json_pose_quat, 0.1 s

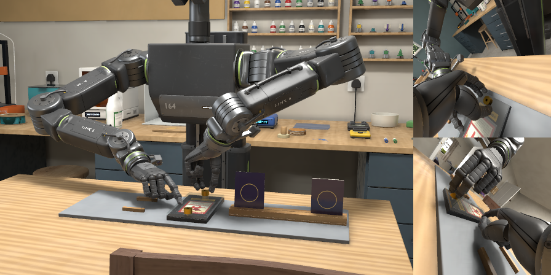R 484 79 5, 26 37 -89, 52 73 45, 0, tips 28 65 79, 24 92 102, 4 34 54, -8 32 50, -19 31 46. L 420 154 44, 0 2 -100, 45 90 2, 25, tips 12 -21 104, 20 -58 105, 5 -59 105, -8 -34 55, -18 -33 49. Base. Camera 1484 536 354, -93 -33 -17, -34 94 0
{"right": {"position": [0.484, 0.079, 0.005], "rotation": [0.068, 0.295, 0.927, 0.223], "gripper": 0.000, "thumb": [0.028, 0.065, 0.079], "index": [0.024, 0.092, 0.102], "middle": [0.004, 0.034, 0.054], "ring": [-0.008, 0.032, 0.050], "little": [-0.019, 0.031, 0.046]}, "left": {"position": [0.420, 0.154, 0.044], "rotation": [0.001, -0.229, -0.973, -0.009], "gripper": 0.025, "thumb": [0.012, -0.021, 0.104], "index": [0.020, -0.058, 0.105], "middle": [0.005, -0.059, 0.105], "ring": [-0.008, -0.034, 0.055], "little": [-0.018, -0.033, 0.049]}, "base": [0.000, 0.000, 0.000]}

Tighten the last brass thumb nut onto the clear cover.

{"right": {"position": [0.485, 0.078, -0.001], "rotation": [0.066, 0.297, 0.929, 0.212], "thumb": [0.027, 0.066, 0.079], "index": [0.022, 0.076, 0.106], "ring": [-0.008, 0.031, 0.050]}, "left": {"position": [0.420, 0.154, 0.046], "rotation": [0.001, 0.062, -0.998, -0.004], "ring": [-0.008, -0.034, 0.054], "little": [-0.018, -0.033, 0.050]}}
